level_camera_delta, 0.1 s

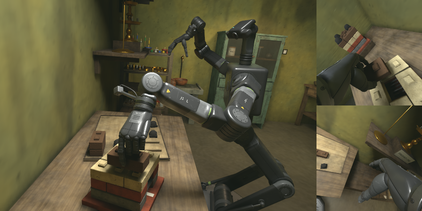R 138 84 1375, 0 100 0, -97 0 22, 96, tips 15 -12 123, 21 106 124, 4 106 125, -13 107 122, -28 104 102. L -61 335 527, 0 100 0, 31 0 95, 33, tips 15 -13 124, 15 -79 125, 7 -45 63, -10 -43 56, -22 -42 51. Base. Camera 1324, 2 31 95, 100 -8 0

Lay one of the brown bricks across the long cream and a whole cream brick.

R500500500500500500500t500500500 L501514499501500500485t502475495i502525494m500500500r499500500l500500500 B500500500
